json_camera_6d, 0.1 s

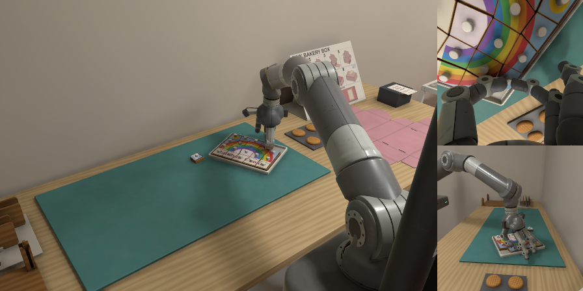R 189 -12 1533, 0 80 60, 1 -60 80, 5, tips 0 -17 158, 30 95 176, 0 11 160, -30 94 176. Base. Camera 806, 0 -86 -51
{"arm": {"position": [0.189, -0.012, 1.533], "rotation": [-1.000, -0.006, 0.005, 0.007, -0.596, 0.803], "gripper": 0.005, "thumb": [0.000, -0.017, 0.158], "index": [0.030, 0.095, 0.176], "middle": [0.000, 0.011, 0.160], "ring": [-0.030, 0.094, 0.176]}, "base": [0.000, 0.000, 0.000]}

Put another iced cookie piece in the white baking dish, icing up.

{"arm": {"position": [0.190, -0.012, 1.533], "rotation": [-1.000, -0.008, 0.003, 0.008, -0.598, 0.801], "gripper": 0.000, "thumb": [0.000, -0.013, 0.156], "index": [0.030, 0.095, 0.176], "middle": [0.000, 0.005, 0.157], "ring": [-0.030, 0.094, 0.176]}, "base": [0.000, 0.000, 0.000]}
